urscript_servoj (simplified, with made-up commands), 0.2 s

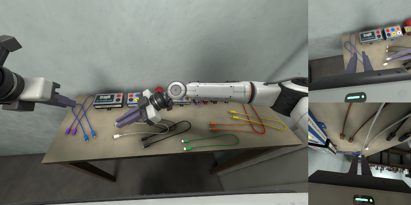R joints 77 28 -97 100 123 -32 124, 383 126 938, -16 85 -51, -98 -18 0, 12. L joints 134 77 -121 139 81 -77 62, 410 291 1034, 47 0 -88, 0 -100 -1, 21. Torso joints 373. Base. Head -2 50. Camera 147 -3 1338, 65 -3 -76, -4 -100 0
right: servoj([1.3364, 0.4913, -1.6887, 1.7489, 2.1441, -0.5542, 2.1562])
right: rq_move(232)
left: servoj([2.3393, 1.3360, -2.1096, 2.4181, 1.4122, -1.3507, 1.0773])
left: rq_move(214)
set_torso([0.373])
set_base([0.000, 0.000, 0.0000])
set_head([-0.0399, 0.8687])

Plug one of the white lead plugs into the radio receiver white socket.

right: servoj([1.3690, 0.4416, -1.6301, 1.6220, 2.2077, -0.8095, 2.0283])
right: rq_move(255)
set_base([0.000, 0.000, -0.0003])
